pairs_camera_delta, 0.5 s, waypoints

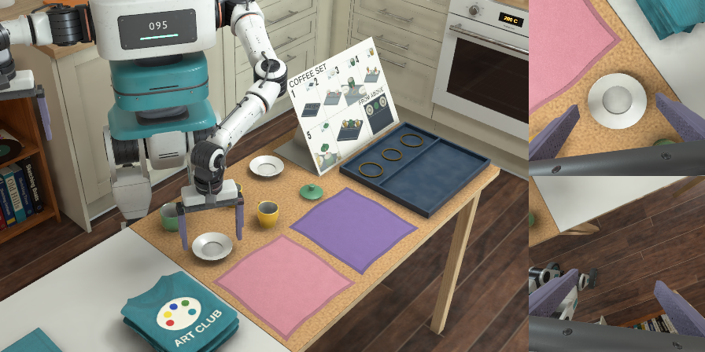R -592 -92 1530, -1 80 61, -96 16 -22, 128. L -133 160 1614, -1 80 61, -96 16 -22, 128. Base. Camera 1931, 1 -80 -61

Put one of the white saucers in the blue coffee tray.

R: position x=-1 y=+0 z=-1 | L: position x=+0 y=+14 z=+11 | base forward=+0 left=+0 turn_left=+0.0
